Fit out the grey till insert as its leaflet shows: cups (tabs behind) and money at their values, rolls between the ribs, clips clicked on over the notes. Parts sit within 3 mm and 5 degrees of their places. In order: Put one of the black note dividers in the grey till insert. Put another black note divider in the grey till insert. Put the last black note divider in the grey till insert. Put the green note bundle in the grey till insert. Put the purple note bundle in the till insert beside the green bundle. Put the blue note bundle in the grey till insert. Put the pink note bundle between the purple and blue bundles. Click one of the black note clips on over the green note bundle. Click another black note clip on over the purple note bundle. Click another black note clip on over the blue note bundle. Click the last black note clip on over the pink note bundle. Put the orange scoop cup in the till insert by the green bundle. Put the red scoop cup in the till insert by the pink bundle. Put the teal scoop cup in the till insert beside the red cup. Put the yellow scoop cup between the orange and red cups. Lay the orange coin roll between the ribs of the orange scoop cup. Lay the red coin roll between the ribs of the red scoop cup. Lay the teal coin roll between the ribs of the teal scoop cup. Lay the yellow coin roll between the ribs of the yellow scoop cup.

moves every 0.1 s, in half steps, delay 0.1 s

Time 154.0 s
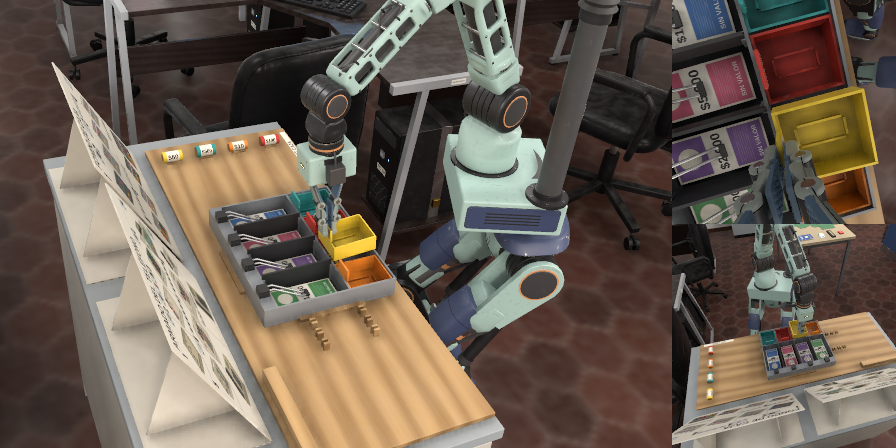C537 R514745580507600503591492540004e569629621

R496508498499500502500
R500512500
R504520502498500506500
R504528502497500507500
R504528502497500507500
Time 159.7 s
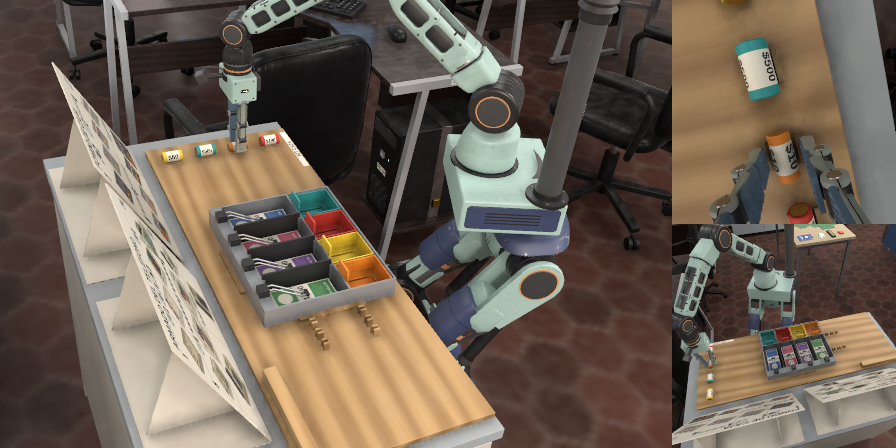C537 R462765686500600500459500591033e535650667

hold
R500500500502500501478
hold
R500500500
hold
hold
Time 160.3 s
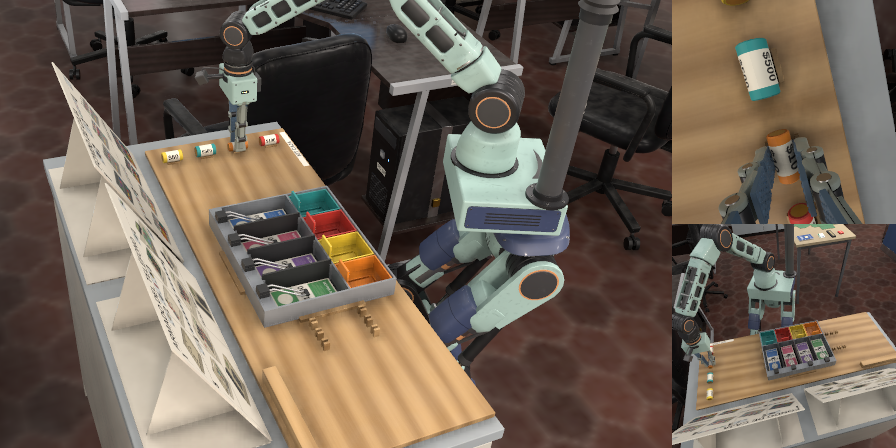C537 R462765686500600501459499591020e535650667

hold
hold
hold
hold
R500482500
R500458500
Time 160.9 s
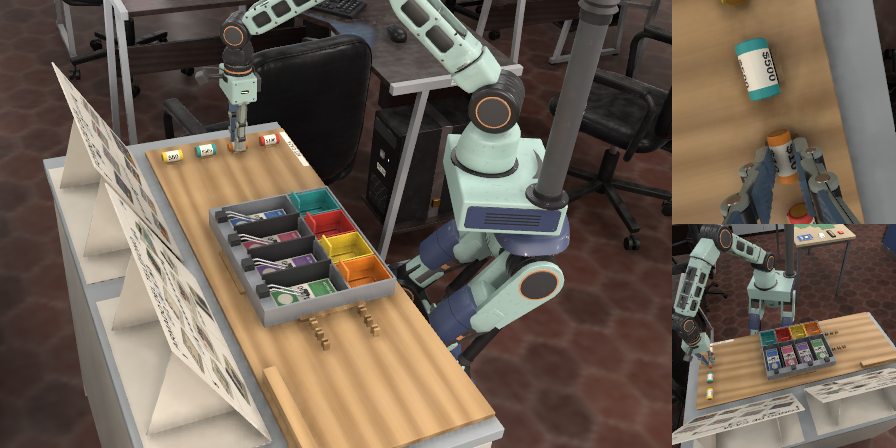C537 R462764686500600501459499591020e535650667

R503426493
R509408482
R528426453
R545456426499500497500
R554482410
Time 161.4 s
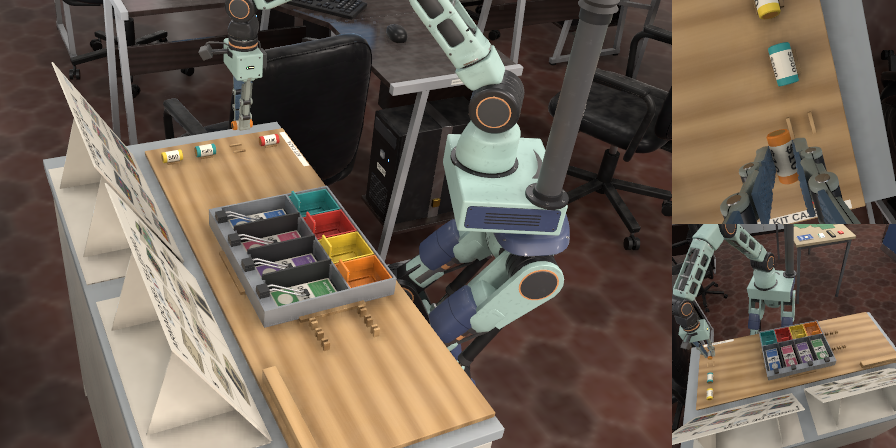C537 R466746678499600501459499591020e544641663

R556494406
R557498402
R559500403
R558500405
R558498405
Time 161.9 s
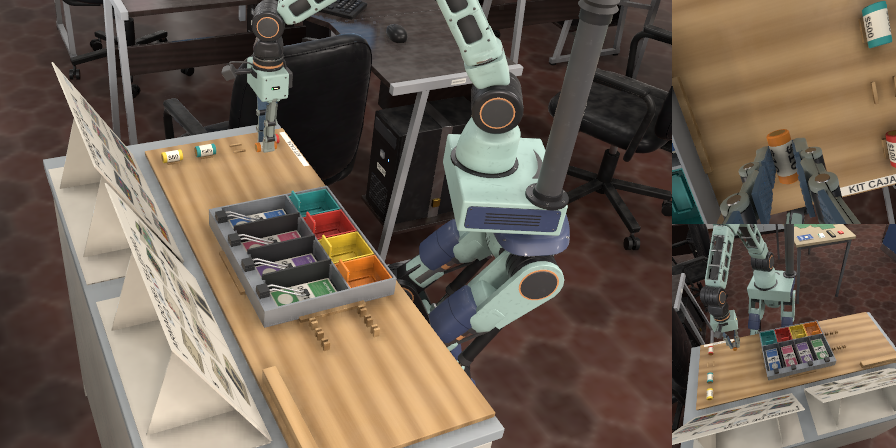C537 R482745652500600501459499591020e556631652

R556498404
R557498402
R557498407
R558500405
R559500403
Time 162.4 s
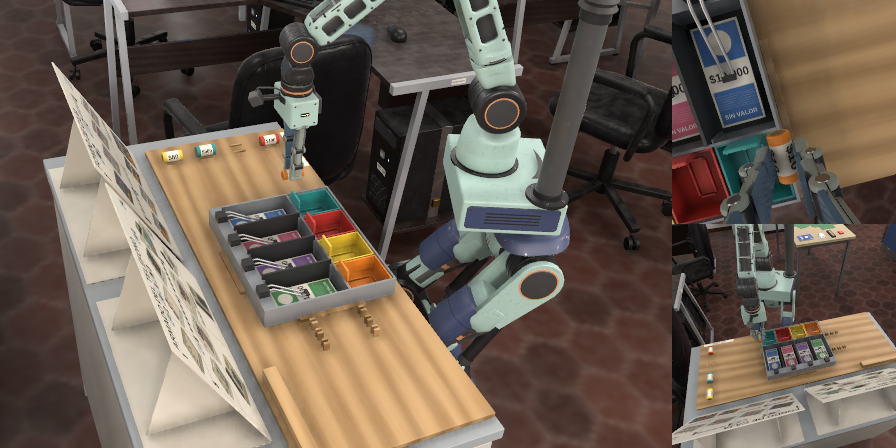C537 R497745626500600501459499591020e567625644

R556498404
R558498405
R558498405
R558500405
R556500406
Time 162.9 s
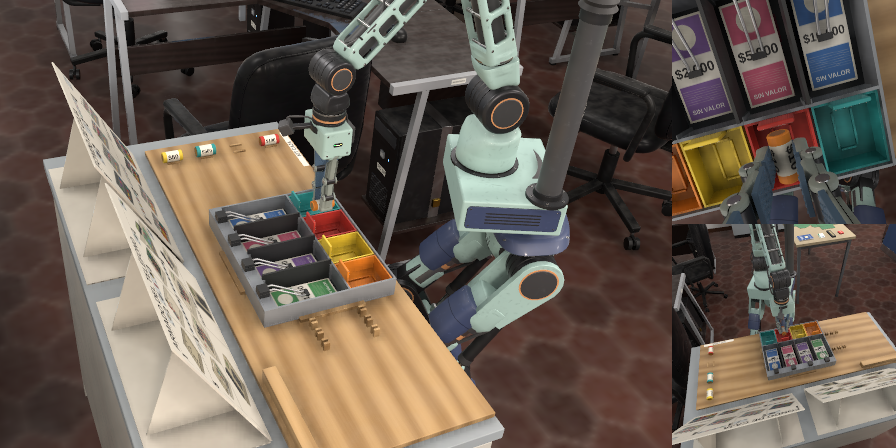C537 R513745600500600501459499591020e573623637

R556500404
R558500405
R557512409
R553526413
R536532437500500500500
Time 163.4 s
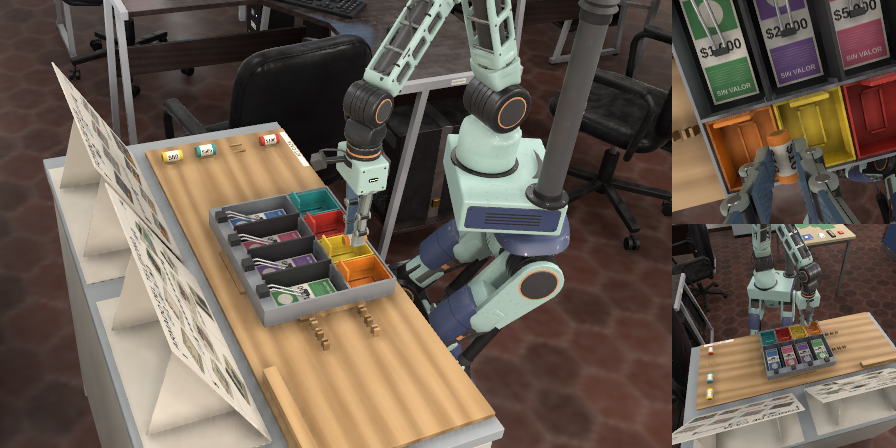C537 R529747574500600501459499591020e574625629

R522528462
R510516485
R503504497498500499500
hold
hold
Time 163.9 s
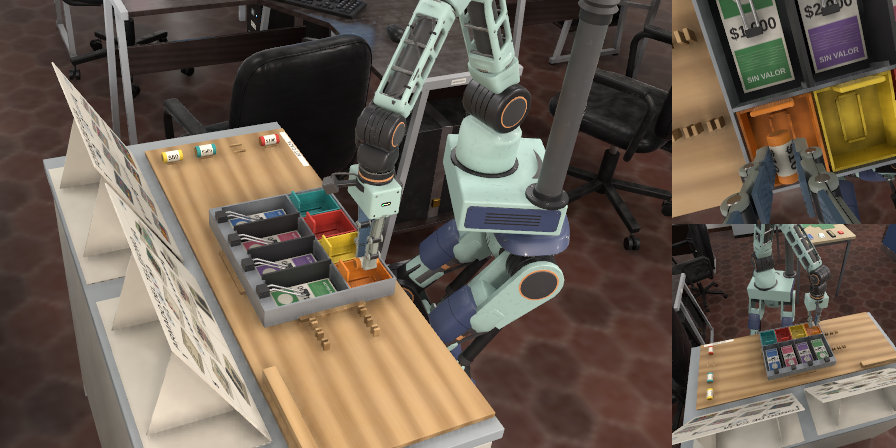C537 R533751567500600501459499591020e571627623

R497510501
R496520500499500502500
R496532500
R500538500
R500536500
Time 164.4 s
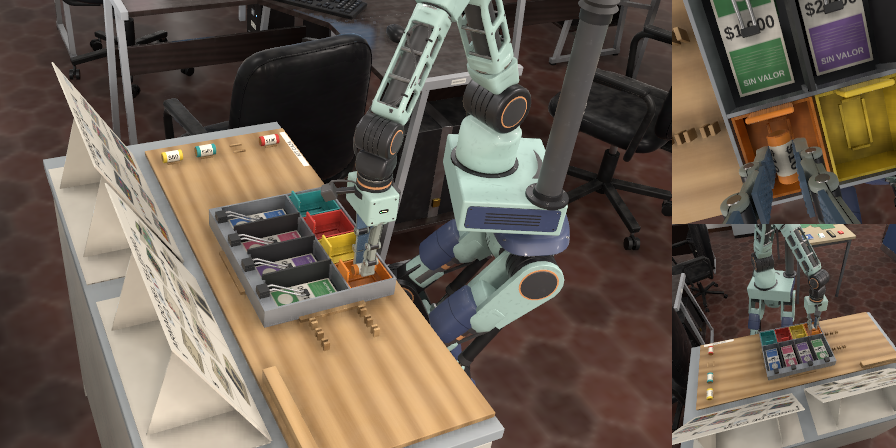C537 R532757567499600500459499591020e569628622

R500530500
R500518500
R500512500
hold
hold
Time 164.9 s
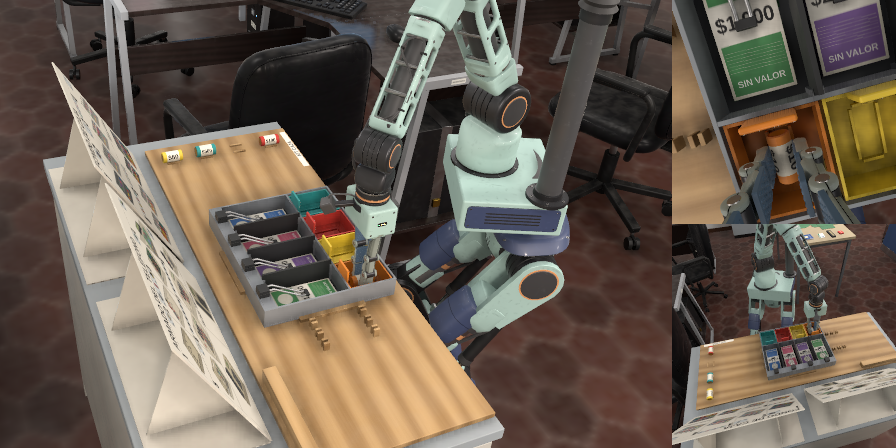C537 R532763566499600500459500591020e566631619

R499502502499500502510
R499502502499500502505
hold
hold
R501496498
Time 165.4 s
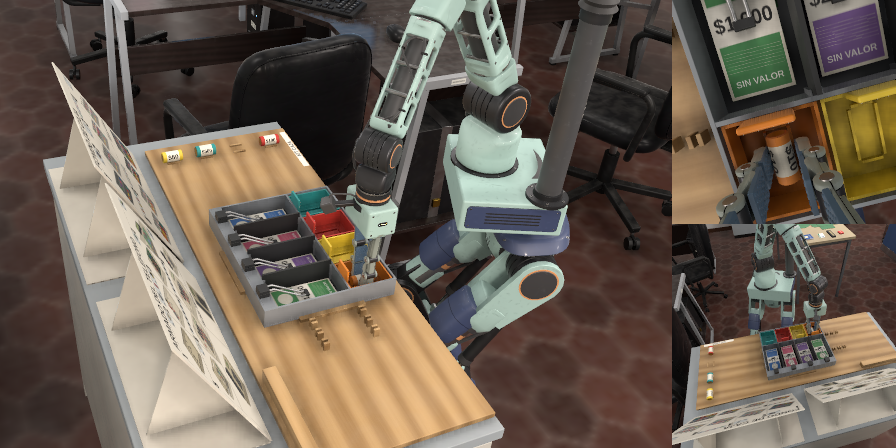C537 R532763567498600500459500591025e566631619

R501484498
R499470502
R493450517
R486438533501500498511
R475454561
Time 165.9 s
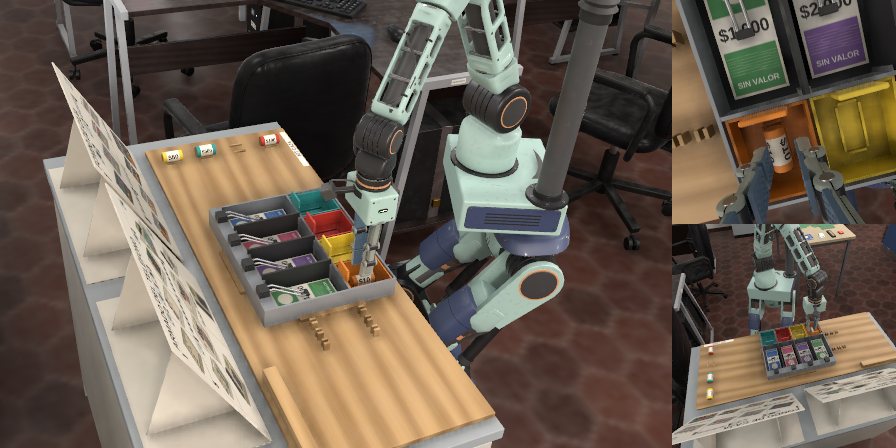C537 R531755569498600500459500591025e569628622

R463480584
R458498597
R459502600500500500500
R457504599
R458504597
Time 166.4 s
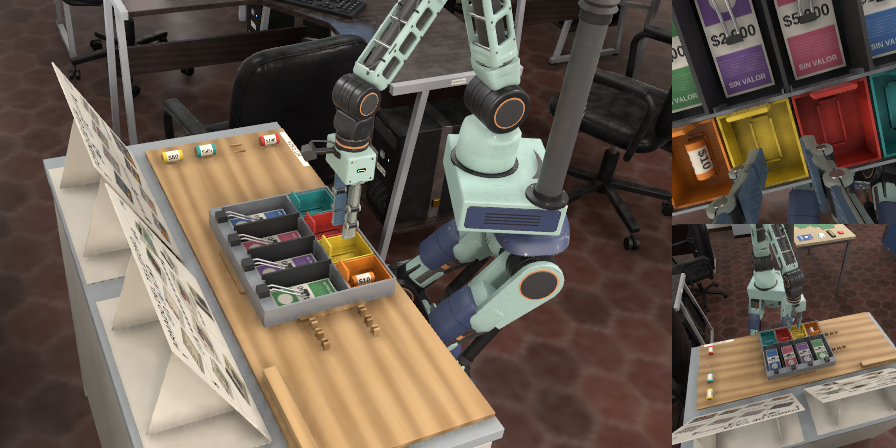C537 R521751593499600499459500591036e574624634

R458504597
R458504597
R459504602
R460504598
R458504597
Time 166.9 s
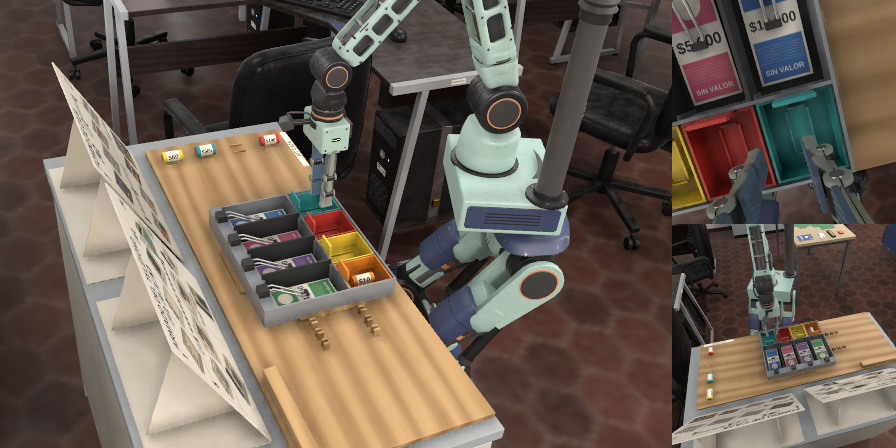C537 R510752620499600499459500591036e573623641

R458504597
R457502599
R459502600
R458504597
R459504596
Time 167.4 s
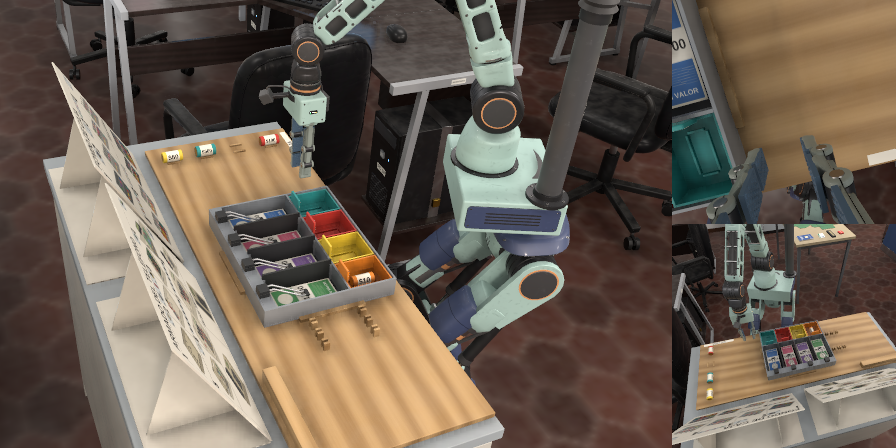C537 R499752648500600499459500591036e567625649

R459504596
R458504597
R457504601
R459504600
R462504594
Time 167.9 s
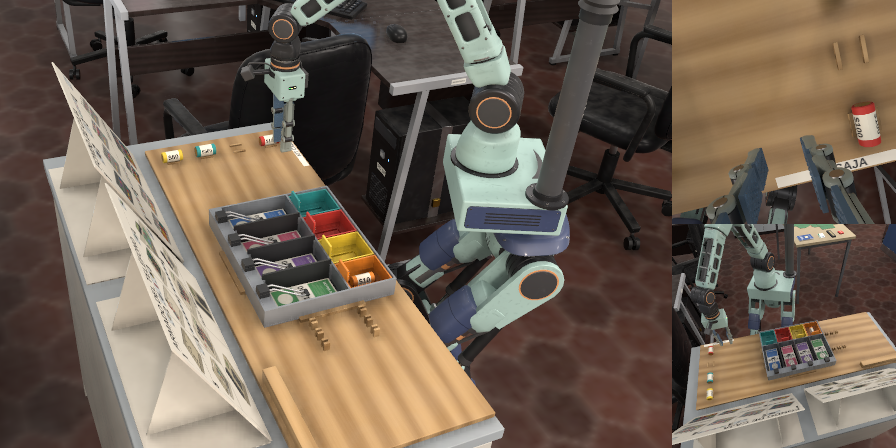C537 R488754674500600499459500591036e557631658

R464504589
R470502568
R478502549
R488500523
R497500507
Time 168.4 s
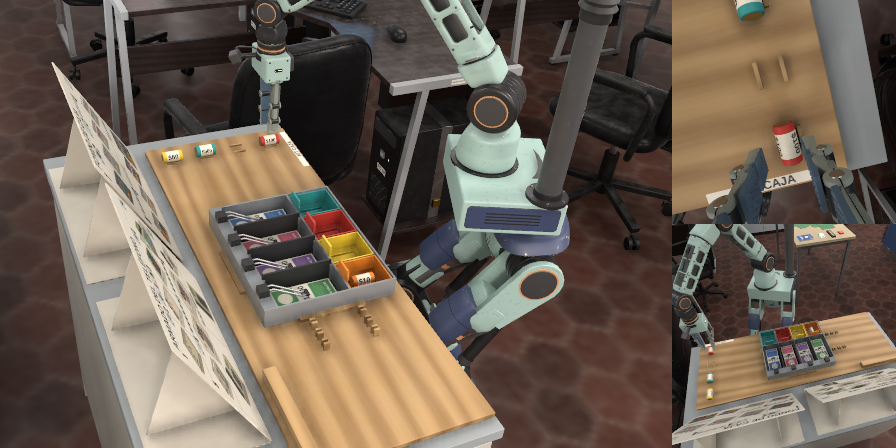C537 R480754693500600500459500591036e550637668

hold
hold
R503518499
R504534500501500498500
R504546502
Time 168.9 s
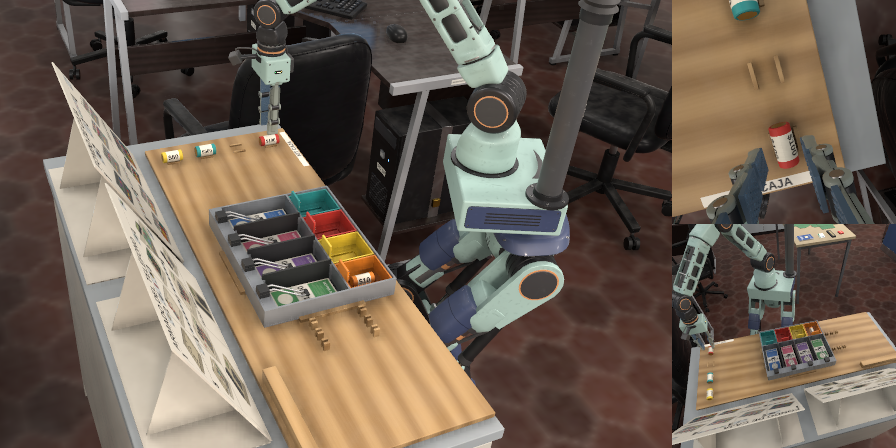C537 R480757693500600500459500591036e549638668

R502544501
R500530500
R500512500
hold
hold
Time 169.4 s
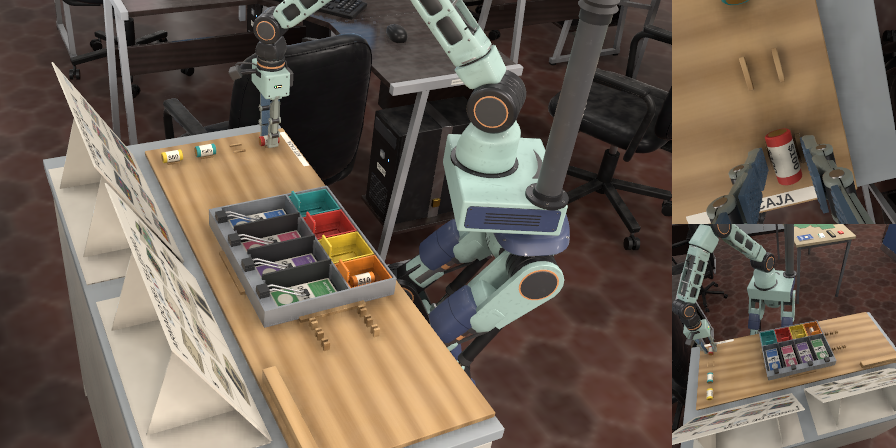C537 R480765694500600500459500591036e545641669

R500500500500500500478
hold
hold
hold
hold
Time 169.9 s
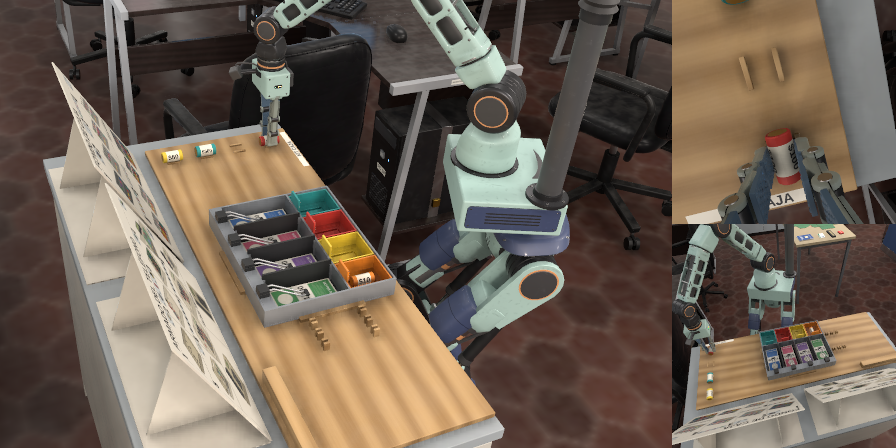C537 R480765694500600500459500591023e545641669

hold
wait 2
R500480500
R502458496
R510436476
R518432449
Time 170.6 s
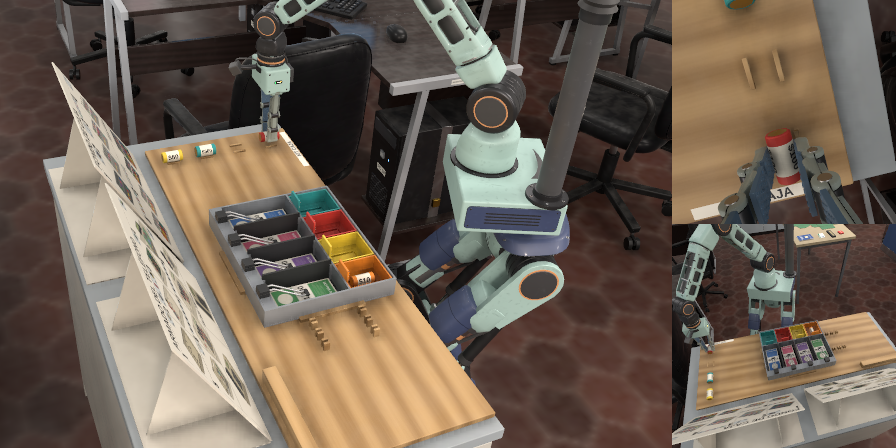C537 R481760693500600500459500591022e547639668

R532454422
R538484406
R541498398
R541498398
R542500396
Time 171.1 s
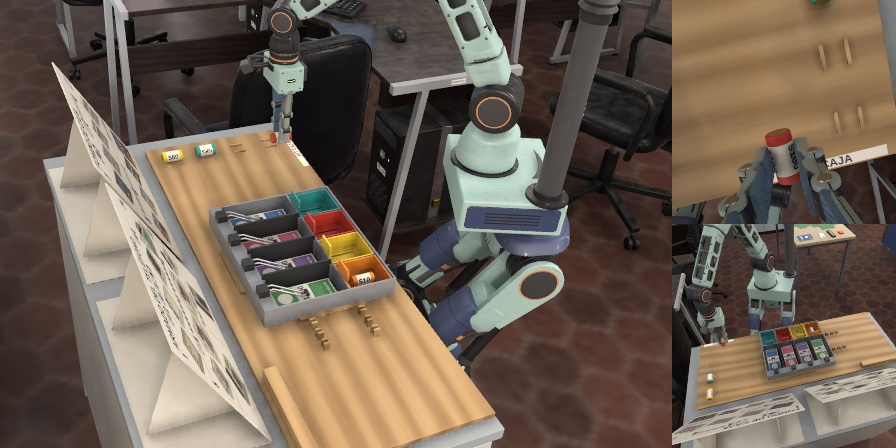C537 R489751672500600501459499591022e559630658

R541500398
R541500398
R542498396
R542500396
R541500398
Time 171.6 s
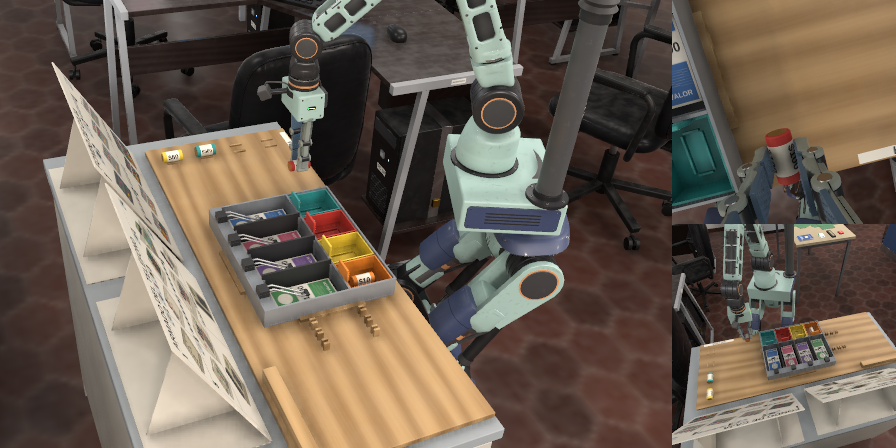C537 R500751644500600501459499591022e568625648

R541500398
R541498398
R541500400
R538500406
R531500424
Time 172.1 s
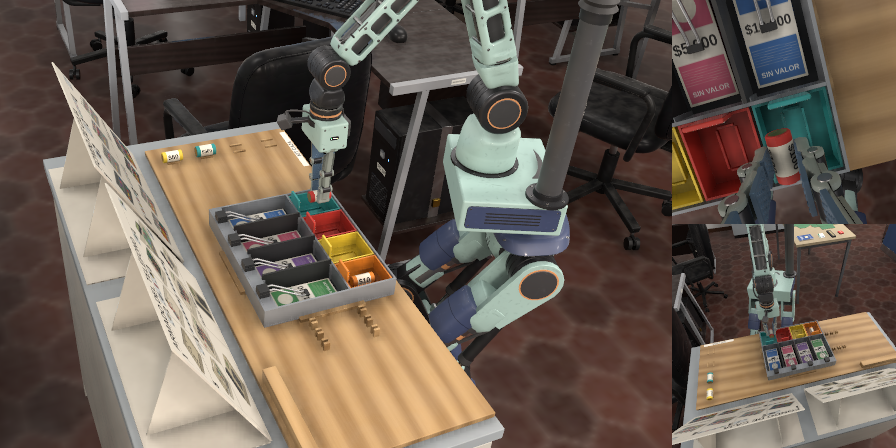C537 R512751616500600501459499591022e573623640

R521500448
R508500475
R501498492500500500500
R500498500
hold
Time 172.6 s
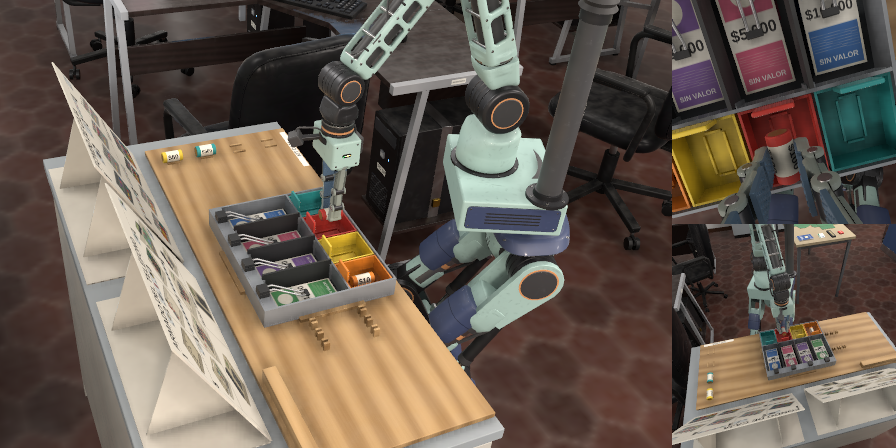C537 R516751603500600501459499591022e573624637

R499502502
R499510502
R499520502
R499532502
R498540499
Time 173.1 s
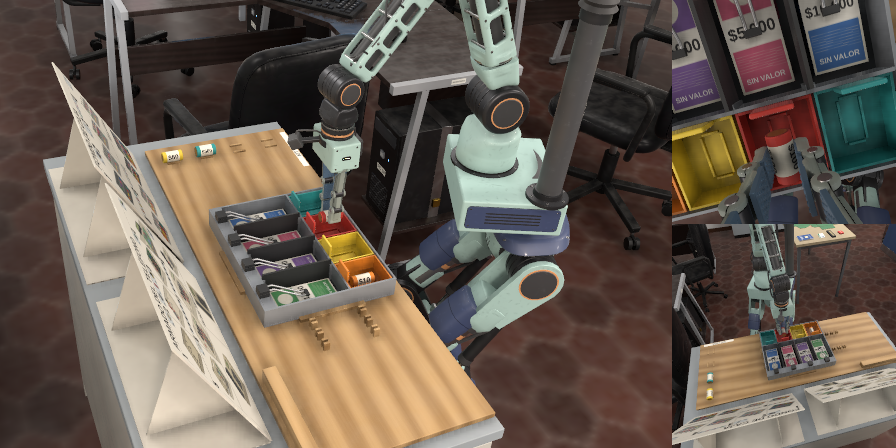C537 R516753604500600501459499591022e571624637

R500536500
R500528500
R500518500
R502512501
hold
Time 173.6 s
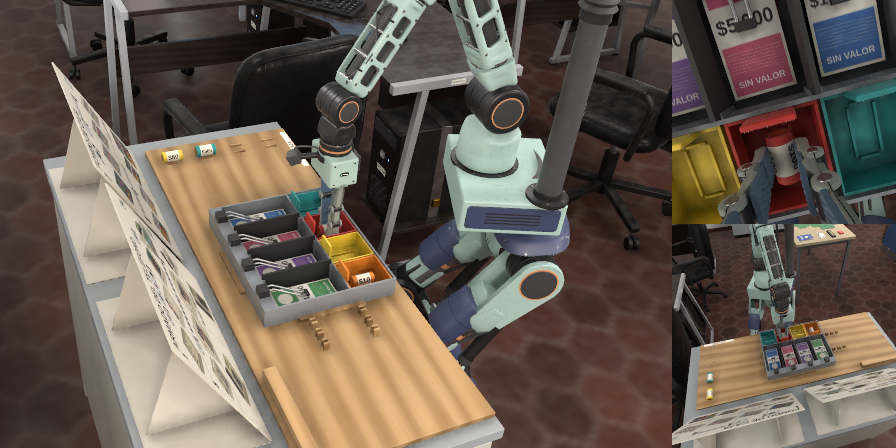C537 R516762604500600501459499591022e565627634

R500500500
hold
hold
R500500500500500500510
R500500500500500500506
hold
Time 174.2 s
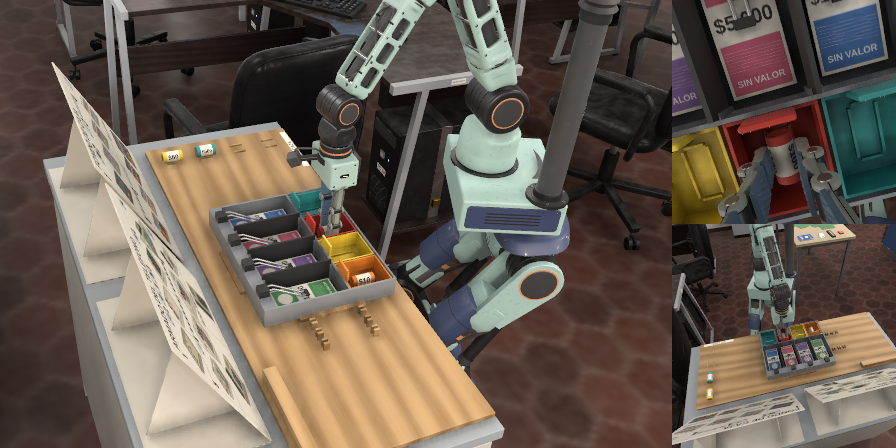C537 R516763604500600501459499591022e565627634

hold
R500498500
R500486500
R497468501
R493442506
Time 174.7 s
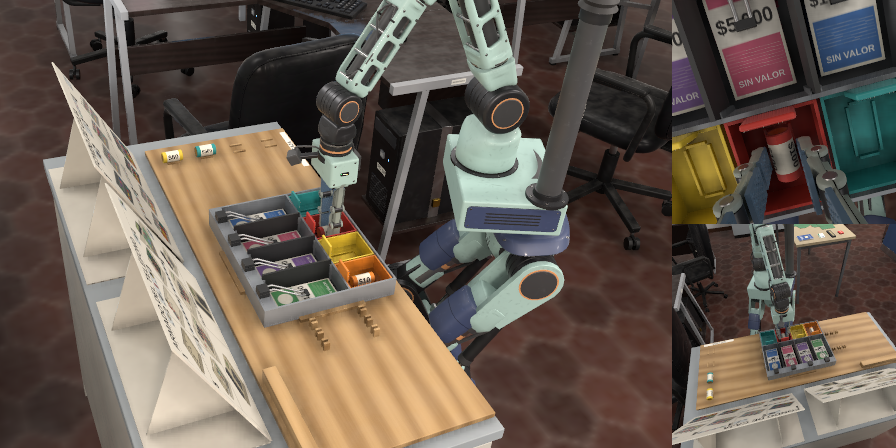C537 R516761604500600501459499591028e566627635

R485426516500500500509
R463436539
R438462561
R424484575
R419494582
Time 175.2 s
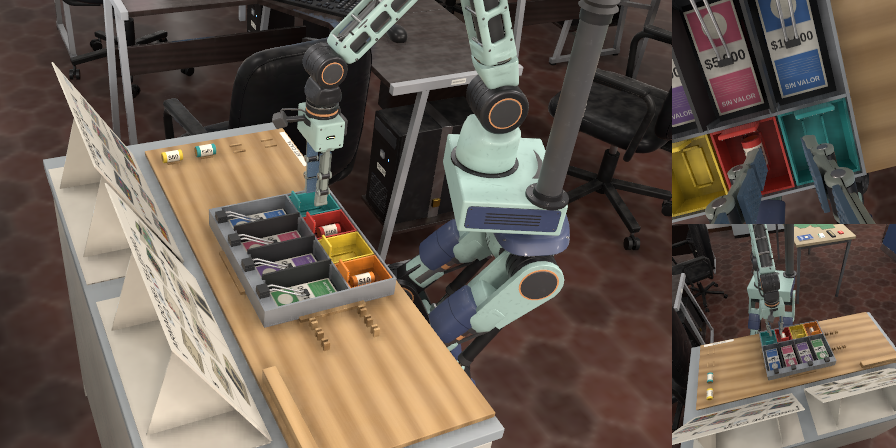C537 R506746614500600500459499591037e572624640

R420498580500500500500
R421500578
R423504579
R423508579
R423512579
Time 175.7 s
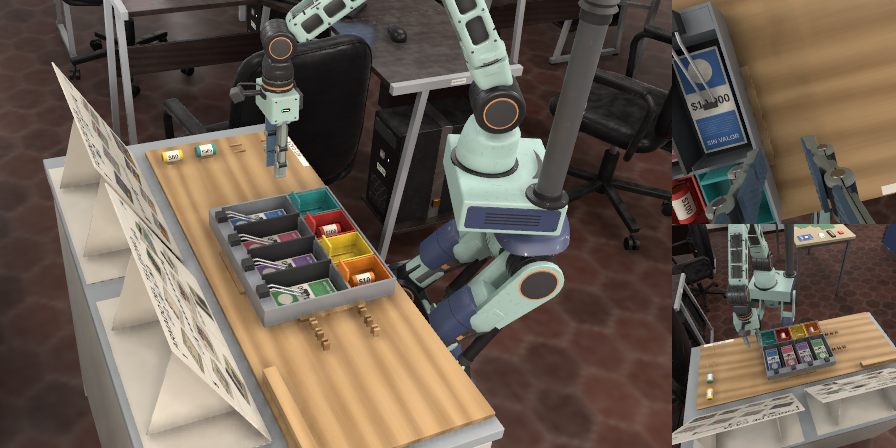C537 R484746636501600500459500591037e559629645

R423514577
R423516579
R423516579
R420516580
R421516578
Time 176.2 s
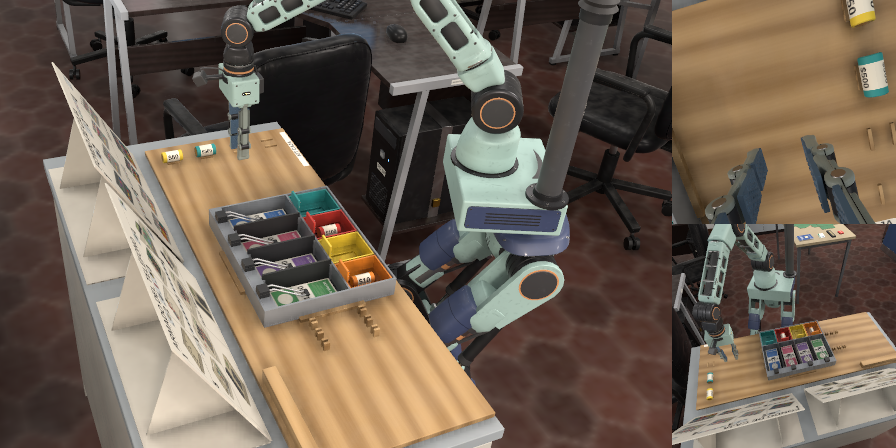C537 R463750657501600500459500591037e543640653

R423516577
R427516574
R444512557
R463508537
R482502517
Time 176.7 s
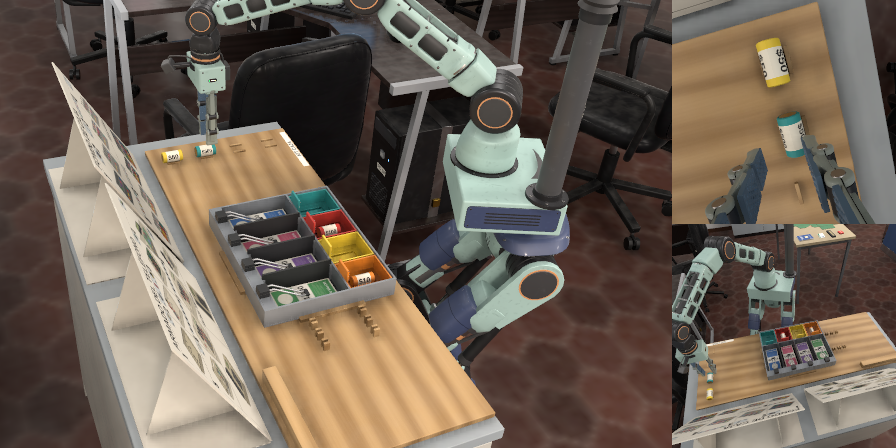C537 R445753676501600500459500591037e528658662

hold
hold
R498500499499500502500
hold
R500504500
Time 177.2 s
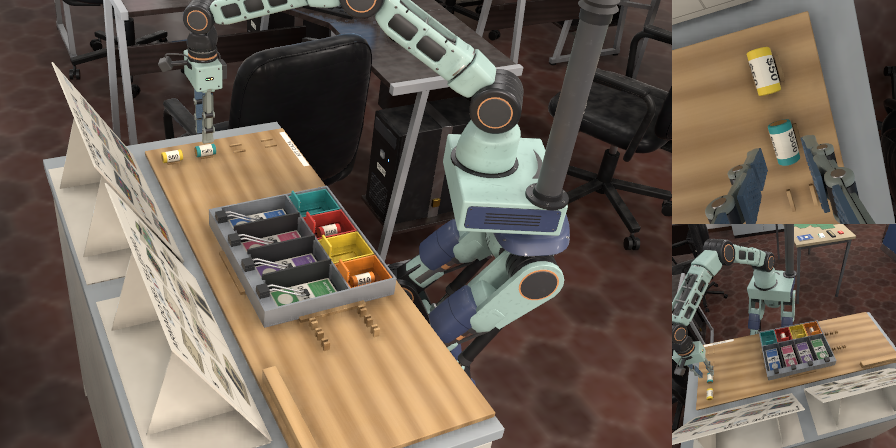C537 R443754677500600500459500591037e527660663

R502516501
R502532501
R500542500
R500544500
R500530500
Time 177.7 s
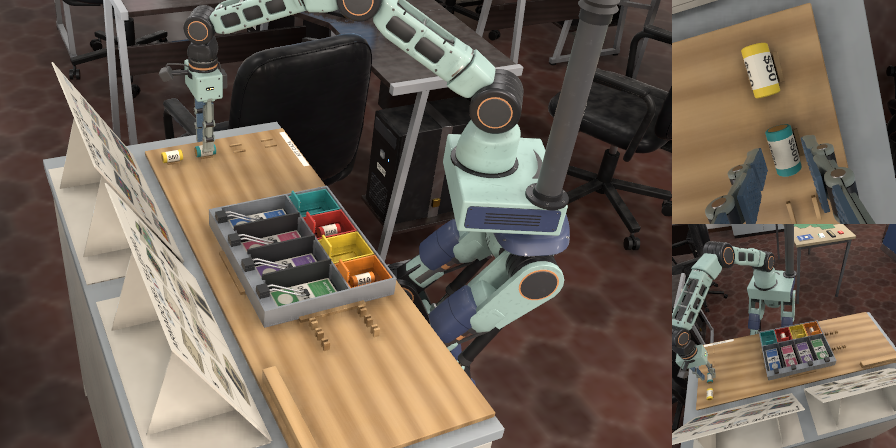C537 R444761677500600500459500591037e526662664

R500514500
hold
hold
R500500500502500501478
hold
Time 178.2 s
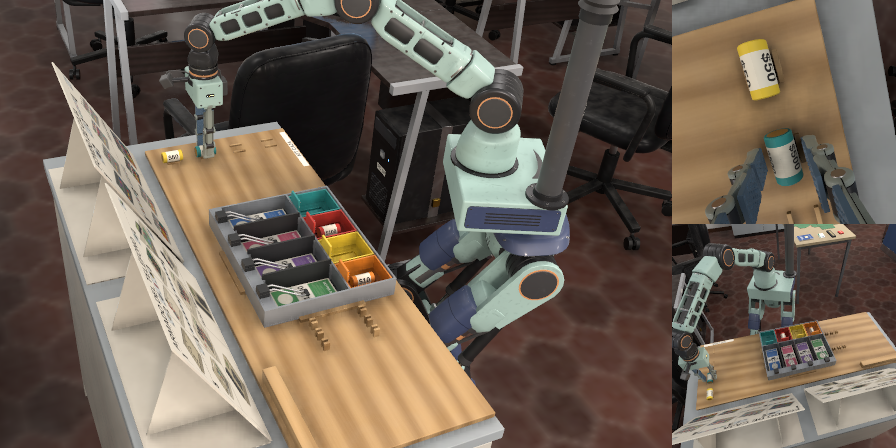C537 R444764677500600500459500591037e525664664

hold
hold
hold
hold
hold
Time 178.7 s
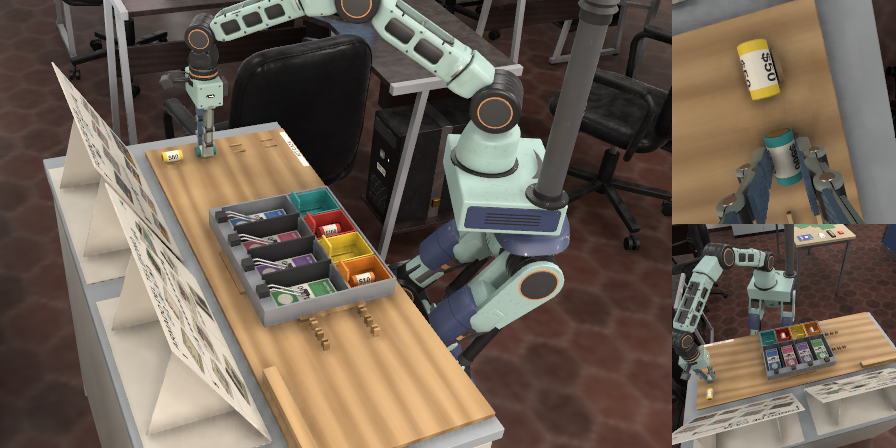C537 R444764677499600501459499591025e525663664

hold
R500480500
R500458500
R504426495
R513412488
R540426466
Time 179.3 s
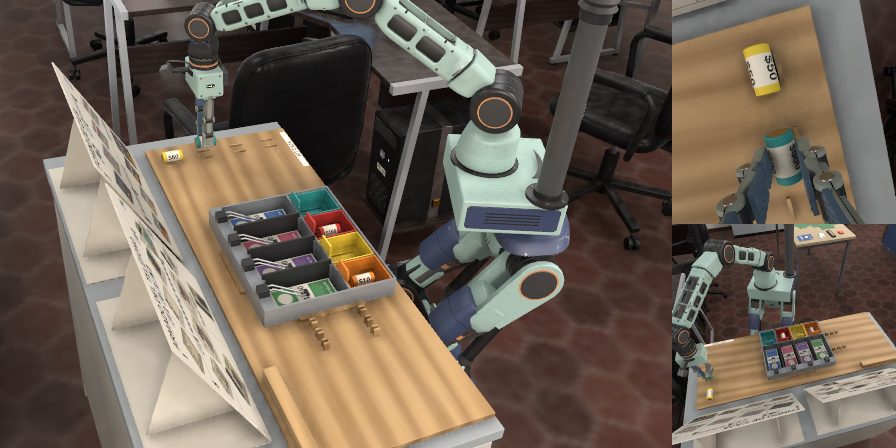C537 R444755677499600501459499591025e527659663

R564452444499500497500
R577478432
R581492429
R582498430
R582498430
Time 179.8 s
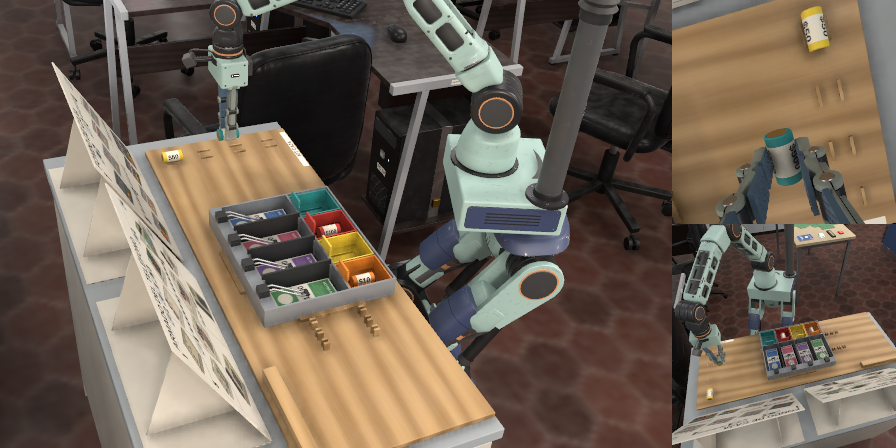C537 R460744663499600501459499591025e542641656

R582498430
R583498428
R583496428501500498500
R583498428
R585498429
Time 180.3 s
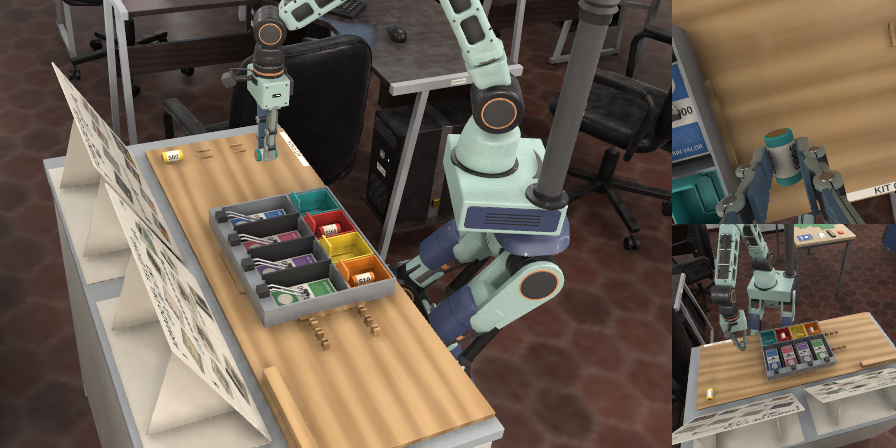C537 R483744643499600501459499591025e559629648

R582498430
R580508431
R573518437
R549528459
R523532481
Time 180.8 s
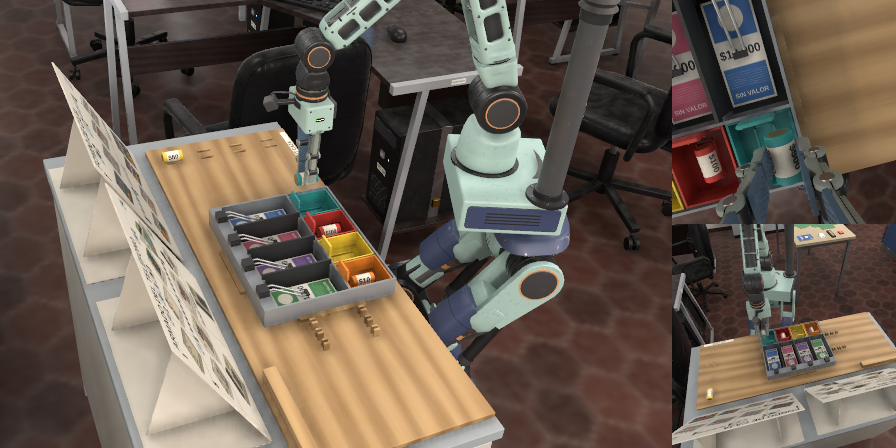C537 R505746624499600501459499591025e573623643

R507522494
hold
hold
R499500502
hold
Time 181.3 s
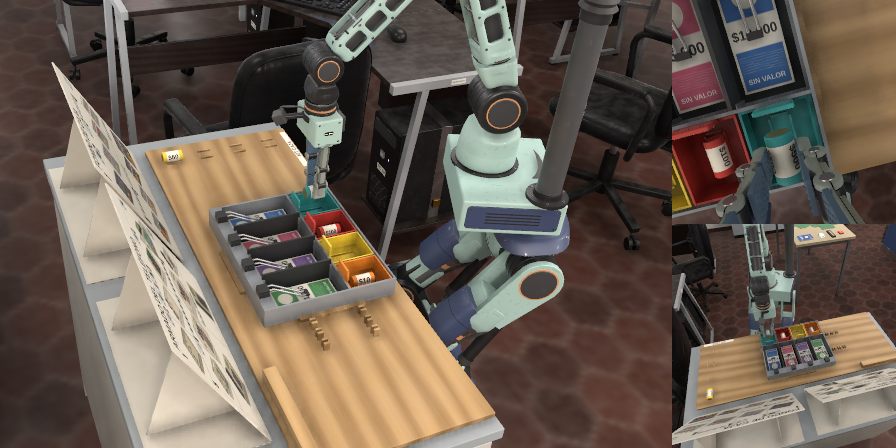C537 R508750622500600501459499591025e571624642

R499510502499500502500
R499522502498500504500
R500534500
R500540500
R500536500
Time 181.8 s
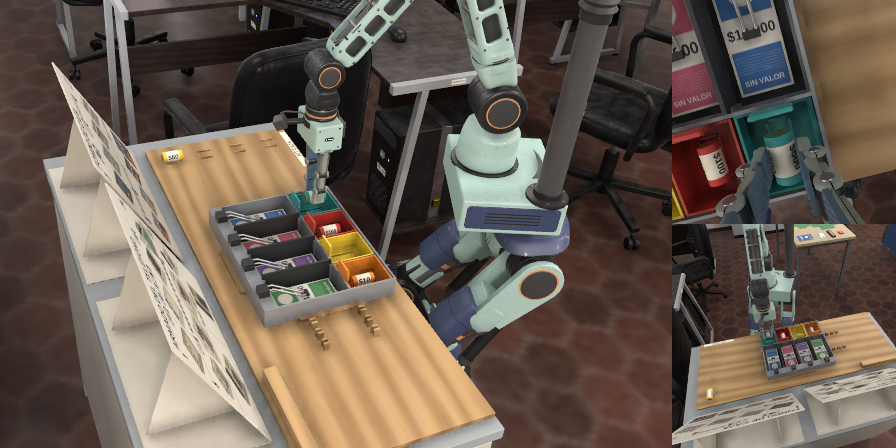C537 R508755622499600500459499591025e569625642

R500528500
R500518500
R500510500
R502504501
hold
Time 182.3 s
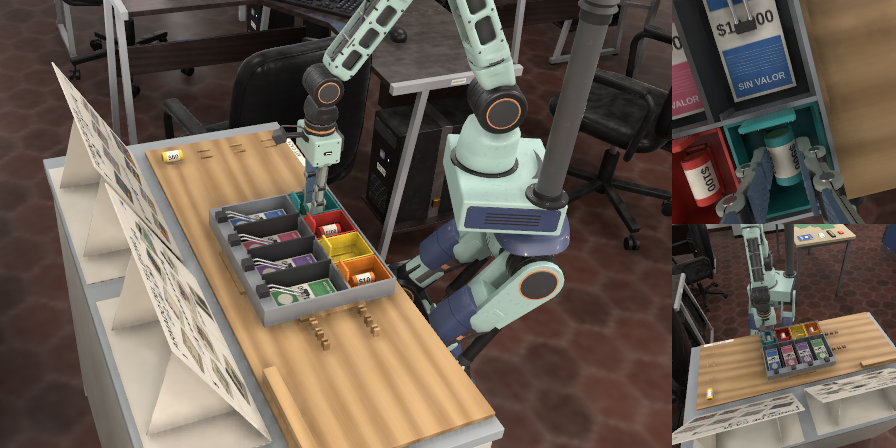C537 R508762622498600500459499591025e564627641

hold
R500502500500500500510
R500502500500500500505
hold
hold
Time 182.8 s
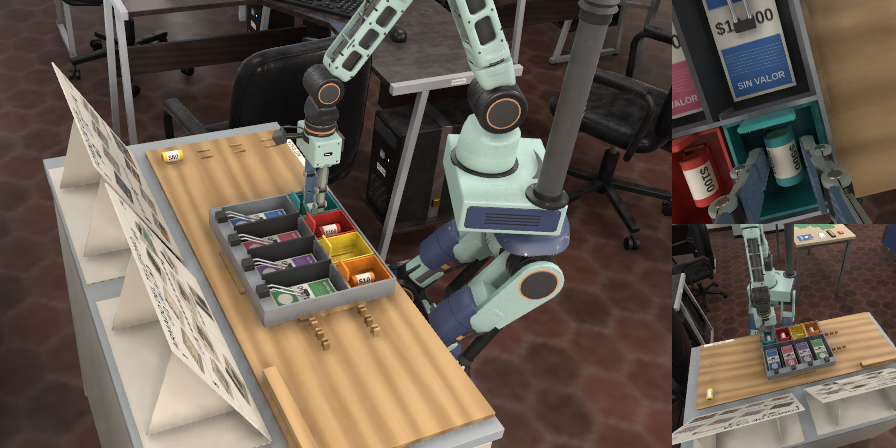C537 R508762622498600500459499591031e564627641

R500492500
R500478500
R500456500
R497432501
R480426511500500500507
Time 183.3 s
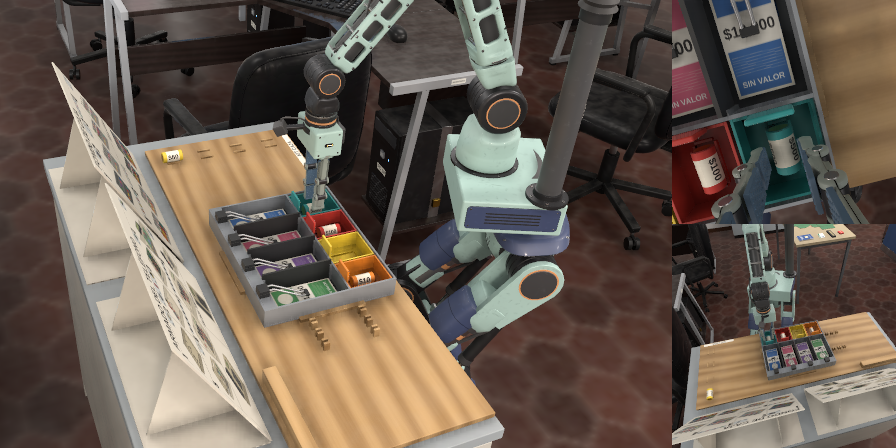C537 R508755622498600500459499591030e567625642

R452438528
R429468542497500501500
R413494549
R410510552499500502500
R407514553500500504500
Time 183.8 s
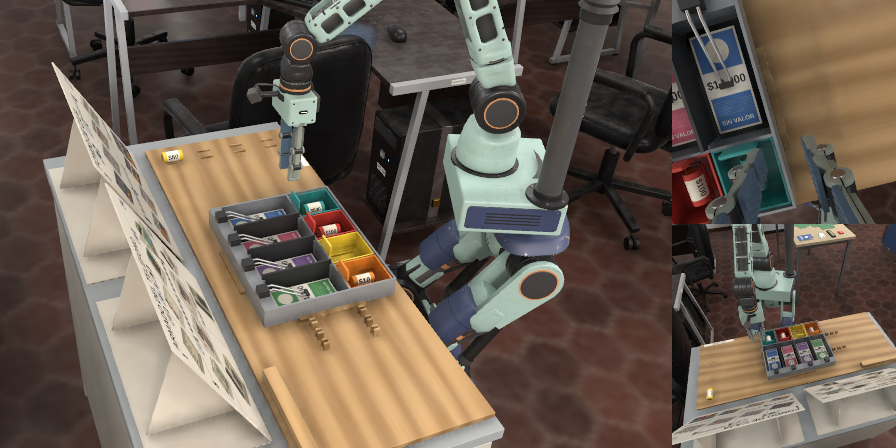C537 R491745631497600499459500591037e567625645

R411514554
R411512554498500504500
R409514554498500506500
R410514552
R409512554500500504500
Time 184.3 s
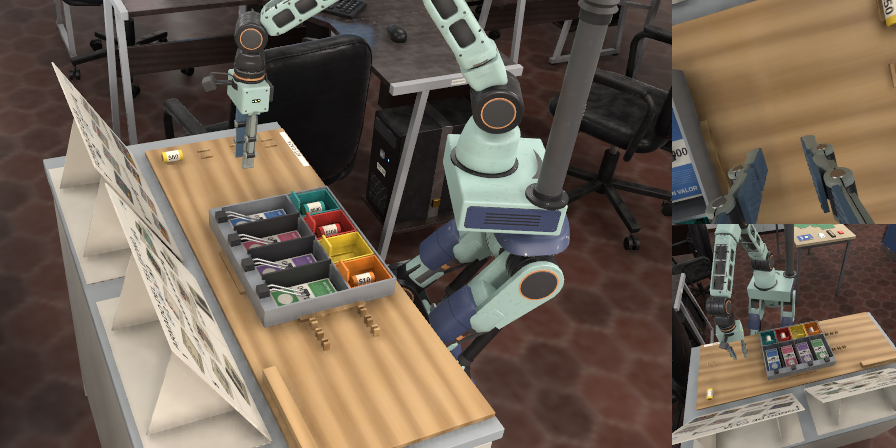C537 R467748646495600497459500591037e549635650

R409512554500500506500
R412512553
R410512552498500506500
R407514553
R412514553500500504500
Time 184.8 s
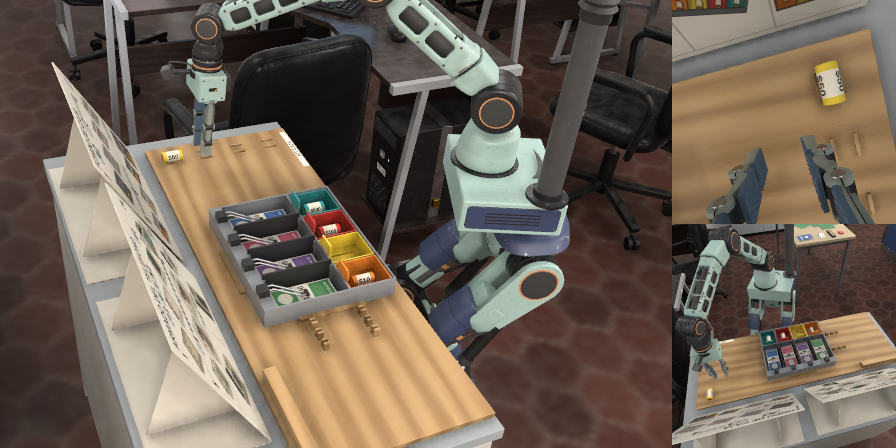C537 R442752661493600496459500591037e532652657

R426512543500502504500
R447508530
R467502517500500504500
R484500507
hold
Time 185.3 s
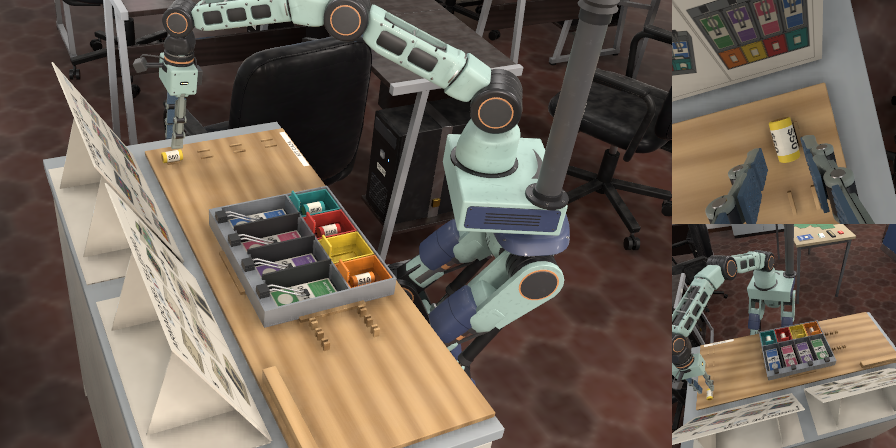C537 R427754670491599496459500591037e520672661

hold
R500500500
R500510500
R498526499
R496540498
